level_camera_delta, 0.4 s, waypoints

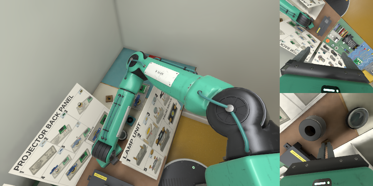R -178 827 103, 0 100 0, 73 0 68, 8. L -258 380 -83, 0 100 0, 8 0 -100, 110. Base. Camera 853, -5 86 50, 100 6 0

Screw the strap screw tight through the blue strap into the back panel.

R503443509500502500492 L500500500 B500500500
